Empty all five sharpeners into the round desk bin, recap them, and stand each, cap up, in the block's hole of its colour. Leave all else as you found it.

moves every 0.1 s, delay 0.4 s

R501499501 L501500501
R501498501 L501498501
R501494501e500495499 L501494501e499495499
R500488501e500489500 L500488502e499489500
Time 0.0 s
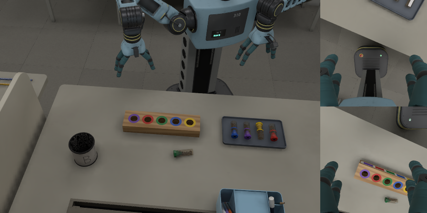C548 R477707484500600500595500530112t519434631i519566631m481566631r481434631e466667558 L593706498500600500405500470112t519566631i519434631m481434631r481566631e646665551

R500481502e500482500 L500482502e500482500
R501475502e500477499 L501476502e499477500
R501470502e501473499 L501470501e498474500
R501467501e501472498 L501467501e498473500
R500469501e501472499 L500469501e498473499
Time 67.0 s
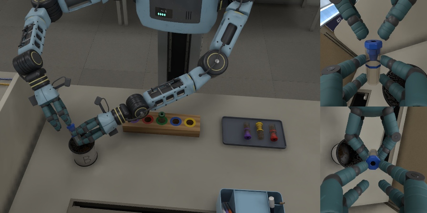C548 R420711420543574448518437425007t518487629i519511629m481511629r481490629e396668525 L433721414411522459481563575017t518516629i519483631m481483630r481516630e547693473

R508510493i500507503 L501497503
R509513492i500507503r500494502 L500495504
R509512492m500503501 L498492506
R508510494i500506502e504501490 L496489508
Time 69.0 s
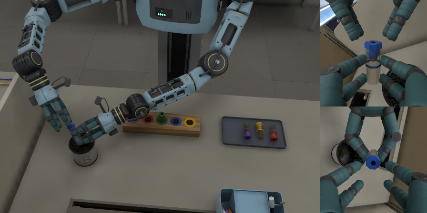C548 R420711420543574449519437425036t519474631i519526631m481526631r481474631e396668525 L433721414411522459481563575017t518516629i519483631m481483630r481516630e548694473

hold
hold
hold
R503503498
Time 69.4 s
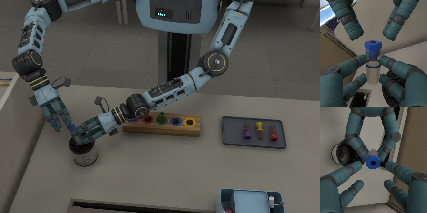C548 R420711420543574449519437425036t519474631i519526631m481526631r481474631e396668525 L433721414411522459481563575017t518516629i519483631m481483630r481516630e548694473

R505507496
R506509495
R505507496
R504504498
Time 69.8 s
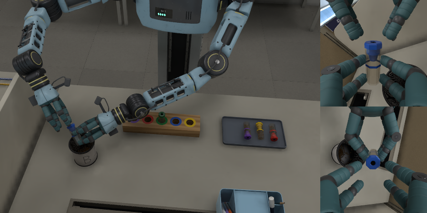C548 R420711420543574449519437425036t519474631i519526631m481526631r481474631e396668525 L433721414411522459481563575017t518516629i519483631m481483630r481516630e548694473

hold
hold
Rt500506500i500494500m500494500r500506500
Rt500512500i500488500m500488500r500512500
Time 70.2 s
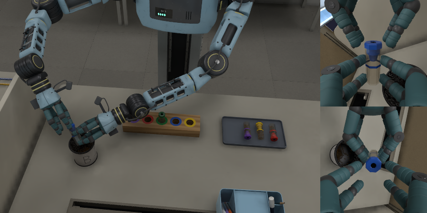C548 R422714418543574449519437425036t519474631i519526631m481526631r481474631e397669523 L433721414411522459481563575017t518516629i519483631m481483630r481516630e548694473

Rt500512500i500488500m500488500
Rt500504499i500492498m500492498r500507498
Rt500515493i500476488m500478489r500522489
Rt500527484i500459472m500464474r500536475
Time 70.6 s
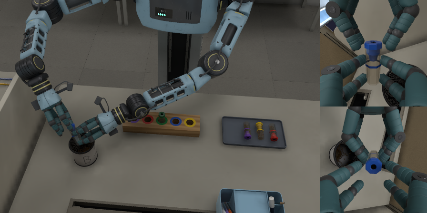C548 R422714418543574449519437425031t519477631i519524631m481523631r481476631e397669523 L433721414411522459481563575017t518516629i519483631m481483630r481516630e548694473

Rt500533478i500453462m500461466r500540467
R500498501m500468472r500532473
R500497502t500534479i500452461m500466471r500534471
hold
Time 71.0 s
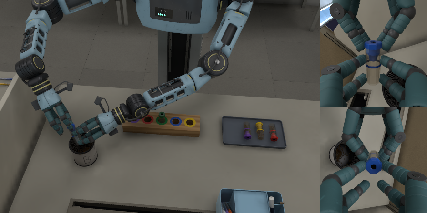C548 R422714418543574449519437425019t519482631i519518631m481506627r481493627e397669523 L433721414411522459481563575017t518516629i519483631m481483630r481516630e548694473

R500497502 L502499501500500500500
hold
R500497502501500500500
hold
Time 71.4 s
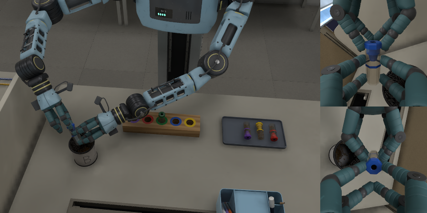C548 R422714418543574448518437425018t519484629i519518631m481504626r481495625e397669523 L432721414411522459481563575017t518516629i519483631m481483630r481516630e548694473

L503500501
hold
hold
hold
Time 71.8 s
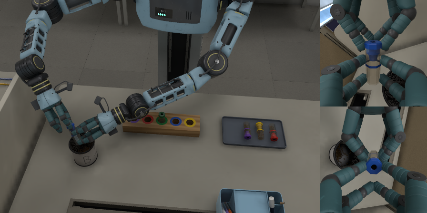C548 R422714418543574449518437425018t519484629i519518631m481504626r481495626e397669523 L432721414411522460481563575017t518516629i519483631m481483630r481516630e547693473

hold
hold
hold
hold
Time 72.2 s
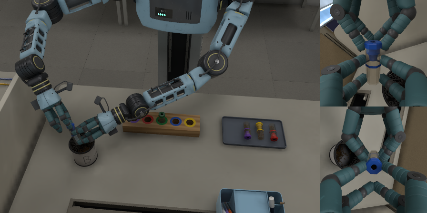C548 R422714418543574449518437424018t519484629i519518631m481504626r481495626e397669523 L432721414411522460481563576017t518516629i519483631m481483630r481516630e548693473

hold
Rt499533480i500452460
Lt500480491i500531483m500530484r500470483
Lt500498499i500503499m500503499r500497499
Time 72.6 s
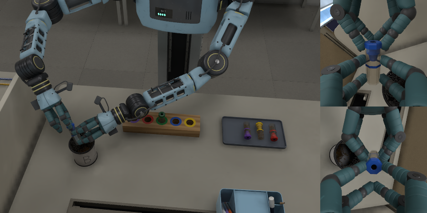C548 R422714418543574449518437424018t519484629i519518631m481504626r481495626e397669523 L432721414411522460481563576017t518516629i519483631m481483630r481516630e548693473

Lt500502500i500498500m500498500r500502500
Lt500504500i500496500m500496500r500504500
Lt500509500i500491500m500491500r500509500
Lt500512501i500489500m500490500r500511500
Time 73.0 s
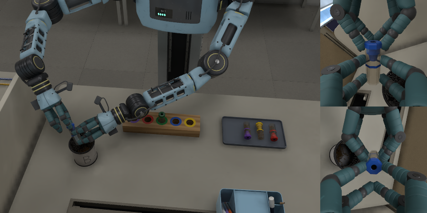C548 R422714418543574449518437424018t518484629i519518631m481504626r481495626e397669523 L432721414411522460481563575018t518516630i519482631m481482630r481516630e547693473

R502499501 Lt500508501i500493500m500493500
Lr500505500
L505498505r500501500
L515496510e520516501
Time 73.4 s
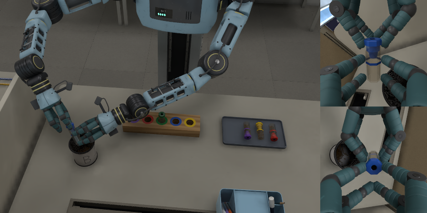C548 R422713418543574449518437424018t518484629i519518631m481504626r481495626e397669523 L433721414411522459481563575031t518523630i519476631m481477631r481523631e548693473

R501498502 L529493514503499500500t500496500i500504500m500504500r500496500e535526504
R500495503500499501500 L544491517509498498500e548530505
R503493506499497503500 L554491519516496497500t500499500i500501500m500501500r500499500e553526506
R511493510499495504500 L559494519520495495500t500493498i500513497m500512497r500488497e553520506
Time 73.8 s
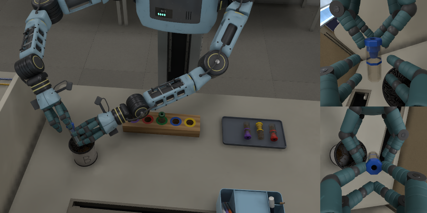C548 R422714418543574449518437424018t518484629i519518631m481504626r481495626e397669523 L433721415411522459481563575042t518529631i519471631m481472631r481529631e550696473

R521494514499493506500 L560497518522494495500t500499500i500502500m500501500r500498500e550513505
R531496517499491507500t501533481i500452459 L560500517523493494500t500493499i500512497m500511498r500489498
R537498518499489509500 L560502516524492494500t500502501i500496501m500496501r500503501
R542499519499487509500 L560503515524491493500m500496501r500503501
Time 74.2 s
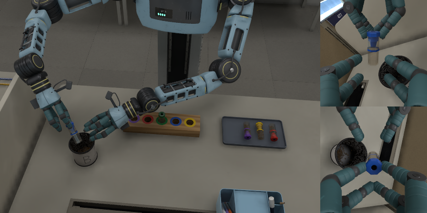C548 R422712419543575449521437425018t518484629i519518631m481504626r481495626e396668524 L447719420413529460480554582036t518526631i519474631m481474631r481527631e567705475

R543500519499487509500 L560504514523491493500
R544500518499487509500 L560505514522490493500
R544501518499487509500 L559506513522489493500
R545501518500486509500e504497489 L559506513522488493500e537493507
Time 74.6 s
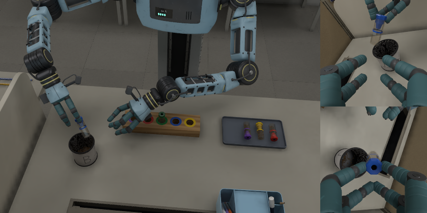C548 R432711424541578453534439428018t519484629i519518631m481504626r481495626e395667526 L467720425419545462476533591026t518522630i519480630m481480630r481520630e582708478

R545501518500486508500e505497487 L559506513522487492500e537490507
R545501518500486508500e506497485 L560506513521487492500
R544501518500486508500 L560507513520486491500
R544501518499486508500 L560507512520486491500
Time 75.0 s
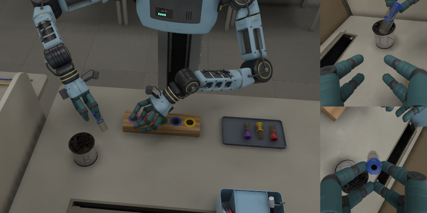C548 R446712430539582458550442435018t519484629i519518631m481504626r481495626e396667524 L487722429427560466466512593032t518524631i519476631m481476631r481524631e595707481

R544501517499486507500 L559507512519485491500
R544501517500486507500 L559507512519484491500
R544501518500486507500 L559507512518483490500
R544501518500485507500 L559507512517483490500
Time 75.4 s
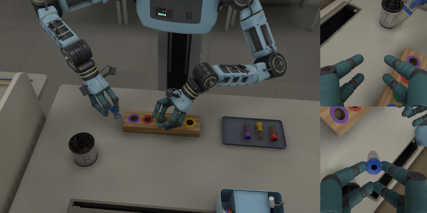C548 R461713436538585464565448445018t519484629i519518631m481504626r481495626e398666519 L507724433438573471452494588033t518524631i519476631m481476631r481524631e607704484

R544501518500485506500 L559507512516483490500
R543501518500485506500 L559507513516482489500
R543503517500485506500e520497474 L559507513515482489500
R543504517500485506500t500532482i499451458 L559507513515481489500
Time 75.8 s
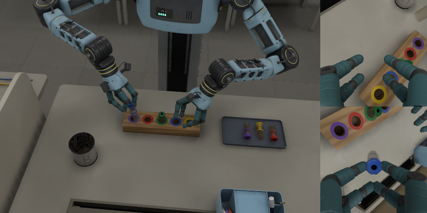C548 R475713442536588470577454457018t519484629i519518631m481504626r481495626e402666512 L527727437451584477436483575033t518524631i519476631m481476631r481524631e618698489

R543507516500485506500 L559507512514481488500
R542511515500486505500 L559508512513480488500
R539516512500486505500 L558509512512480488500
R533521508501487504500 L558510512511480487500
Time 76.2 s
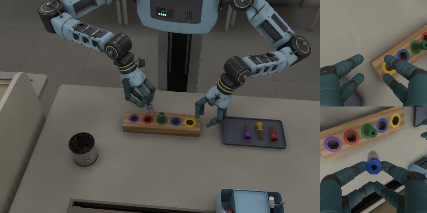C548 R490714447534591475587460471018t519484629i519518631m481504626r481495626e409666503 L547729441465592484420480557033t518524631i519476631m481476631r481524631e628691495

R525523504501489503500 L556511512510481487500
R517523501500493502500 L553514512509481487500
R510520500 L544516510507483488500
R505514499 L529517507505487490500
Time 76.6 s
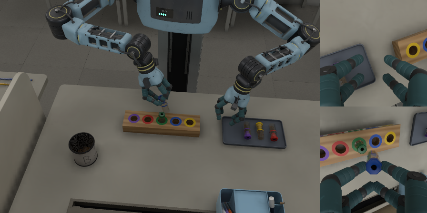C548 R504718452531593481593466486018t519483629i519517631m481504626r481495626e419667494 L567732444481598491407485535033t518524631i519476631m481476631r481524631e636680500

R503508500 L514514504503492494500
R501504500
hold
hold
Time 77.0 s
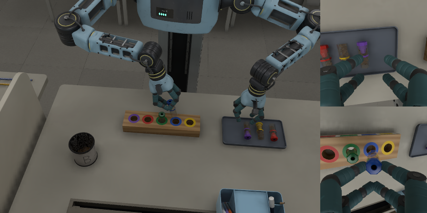C548 R509726452530594484595468493018t519483629i519517631m481504626r481495626e423670492 L584737448495600499401496513033t518524631i519476631m481476631r481524631e639672503

L499500502500500499500
hold
hold
hold
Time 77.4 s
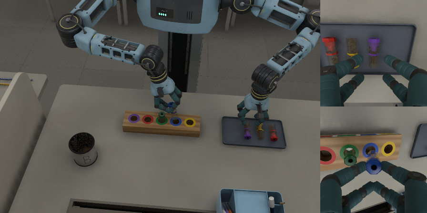C548 R510727451530594484595468493018t519483629i519517631m481504626r481495626e424671492 L586740448499600500400499508033t518524631i519476631m481476631r481524631e639674503

hold
hold
R498500501 L499499500
R497500501
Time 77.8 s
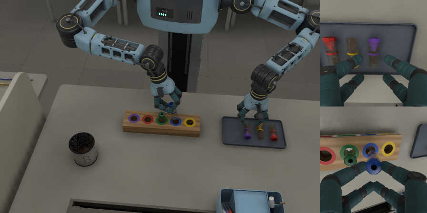C548 R510727451530594484595468493018t519483629i519517631m481504626r481495626e424671492 L586741448500600501400500508033t518524631i519476631m481476631r481524631e638675503

L498500500
hold
hold
L500499501
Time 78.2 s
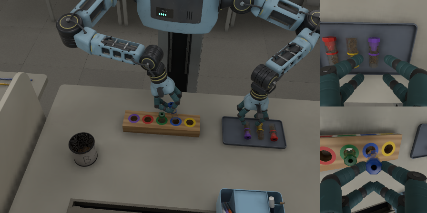C548 R510727451530594484595468493018t519483629i519517631m481504626r481495626e423671492 L586741448500600501400500508033t518524631i519476631m481476631r481524631e638675503

hold
hold
hold
Ri500452457
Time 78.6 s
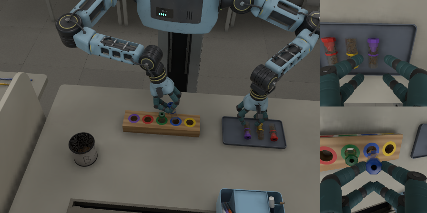C548 R509728451530594484595468493018t519483629i519517631m481504626r481495626e423671492 L586741448500600501400500508033t518524631i519476631m481476631r481524631e638676503

hold
hold
hold
hold
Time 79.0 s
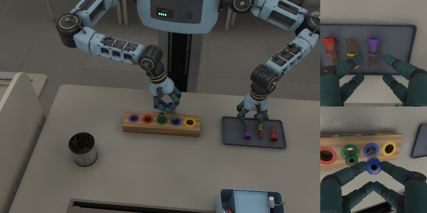C548 R509728451530594484595468493018t519483629i519517631m481504626r481495626e423671492 L586741448500600501400500508033t518524631i519476631m481476631r481524631e638675503

hold
hold
hold
hold
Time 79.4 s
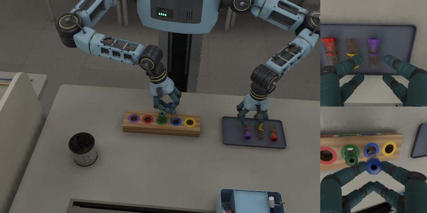C548 R509728451530594484595468493018t519483630i519517630m481504626r481495626e423671492 L586741448500600501400500508033t518524631i519476631m481476631r481524631e638675503

hold
hold
hold
hold
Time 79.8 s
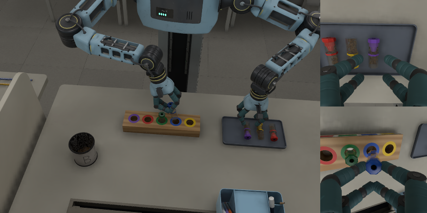C548 R509728451530594484595468493018t519483630i519517630m481504626r481495626e423671492 L586741448500600501400500508033t518524631i519476631m481476631r481524631e638675503

hold
hold
hold
R501507501501500498500 L500509502
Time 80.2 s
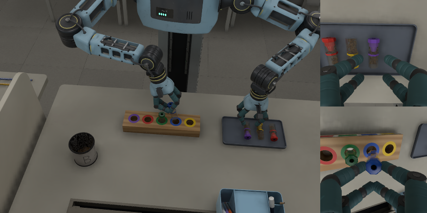C548 R509728451530594484595468493018t519483630i519517630m481504626r481495626e423671492 L586741448500600501400500508033t518524631i519476631m481476631r481524631e638675503

R503514500501499497500 L500519504
R503516500 L500529504499501500500
R502512500 L500533503
R498507501 L500529503
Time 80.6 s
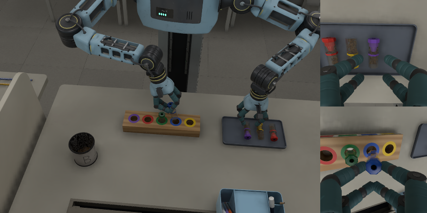C548 R510728451530594484595468493018t519483630i519517630m481504626r481495626e423671492 L586741448500600501400500508033t518524631i519476631m481476631r481524631e638676503

R496503502501500500500 L499522502t500495500i500506500m500505500r500495500
R499502501503500505500 L499512502t500489500i500512500m500511500r500489500
R504502498505500510500e522490485 L499505501t500489500i500512500m500511500r500489500
R510502496507500515500e535489479 Lt500497500i500505499m500504499r500496499
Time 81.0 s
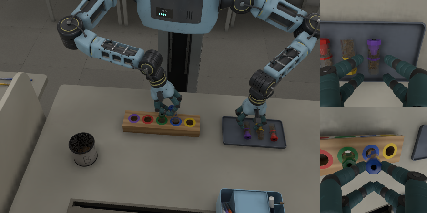C548 R511732451533593485594466494018t519483630i519517630m481504626r481495626e424674492 L586750449500600500400500509033t518524631i519476631m481476631r481524631e637680504

R512503494509500517500e544490478 Lt500486493i500525488m500524489r500477489e500498498
R513504494509500517500 Lt500473484i500542471m500541472r500460473
R511505495508500515500 Lt500467478i500547460m500547462r500454462
R507503498505500511500 Li500546461m500546463
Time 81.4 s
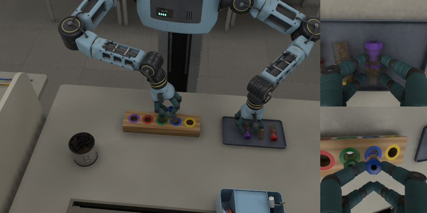C548 R511733451527596489596472493018t519483630i519517630m481504626r481495626e429672489 L586754449500600500400500509021t518518632i519481632m481481632r481518632e637681504

Lt500467479i500548460m500547462r500454462
hold
hold
hold
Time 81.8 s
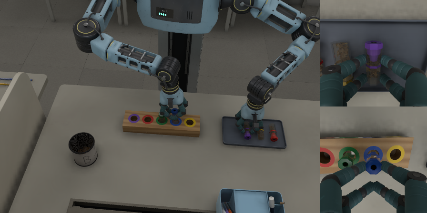C548 R514735449509600499599491491018t519483630i519517630m481504626r481495626e443670483 L586755449500600500400500509017t518516629i519483631m481483630r481516630e637681503

hold
hold
hold
hold
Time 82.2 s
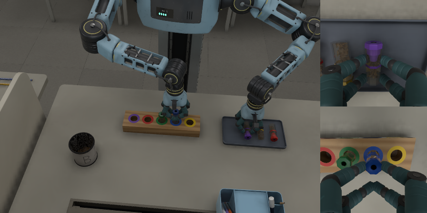C548 R515735449505600500599495491018t519483630i519517630m481504626r481495626e444670483 L586755449500600500400500509017t518516629i519483631m481483630r481516630e637681503

hold
hold
Rt500532483i500452456
hold
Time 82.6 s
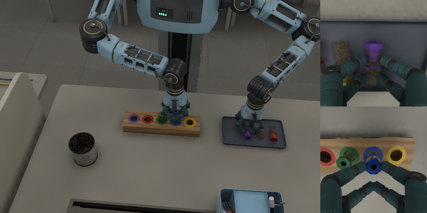C548 R515735449505600500599495491018t519483630i519517630m481504626r481495626e444670483 L586755449500600500400500509017t518516629i519483631m481483630r481516630e637681503

hold
hold
Rt500534481i500453458
hold
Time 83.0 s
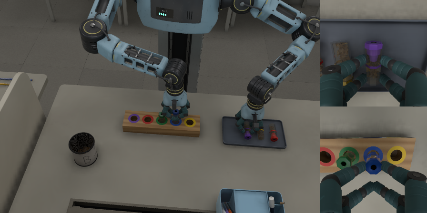C548 R515735449505600500599495491018t519483630i519517630m481504626r481495626e444670483 L586755449500600500400500509017t518516629i519483631m481483630r481516630e637681503

hold
hold
R500500501 L499498501
R500505500501500501500 L499490501
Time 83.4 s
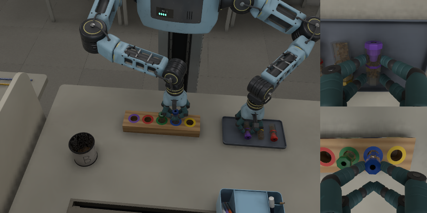C548 R515735449505600500599495491018t519482630i519516630m481504626r481495626e444670483 L586755449500600500400500509017t518516629i519483631m481483630r481516630e637681503

R501511500501500502500 L499479501499501500500
R501514501501500502500 L498465500497506503500
R500513501t500527487i500460472m500473479r500527480 L495454500495512507500
R500509501t500510497i500484494m500490495r500510495 L485450499493517510500
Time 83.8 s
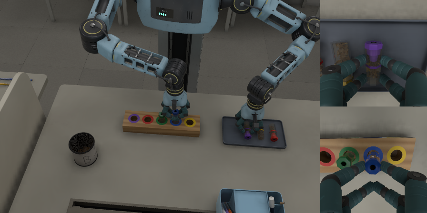C548 R515736449505600500599495491018t519482630i519516630m481504626r481495626e445670483 L586754449500600500400500509017t518516629i519483631m481483630r481516630e637680503

R499503501t500499500i500501500m500501500r500499500 L474452498493520511500
R499491501t500497500i500503500m500503500r500497500 L461459495493522511500
R498478501t500495500i500504500m500505500r500496500 L453466493492522511500
R495465500498505498500t500492500i500508500m500513503r500487503 L448475492491522511500
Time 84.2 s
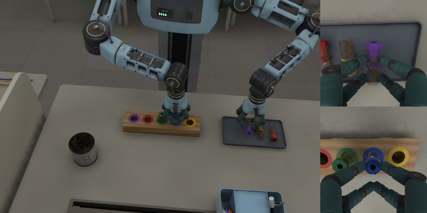C548 R515740448503600502600497491018t519482630i519516630m481504626r481495626e447672483 L585743449495600496402496517017t518516629i519483631m481483630r481516630e640669504

R489457499496510496500m500515503r500485503e478478502 L445481491490521510500
R479456497494513495500t500498501i500504501m500514504r500486504e468478506 L443486491489521510500
R469461496494514494500t500501500m500509502r500491502 L441490491488520510500
R461469494494515494500m500506501 L441492491487520509500
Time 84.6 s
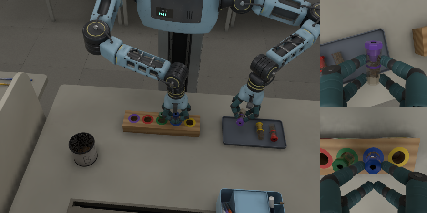C548 R515737448503600501599497490026t519478631i519520630m481509627r481491626e445670483 L572730446481598490410487541017t518516629i519483631m481483630r481516630e639672502

R456477493494515493500m500503501r500497501 L441493491487519509500
R454483492494515493500 L442494491486519509500
R453488492495514493500 L442494491485519509500
R454490492496513493500m500501500 L442494491484519508500
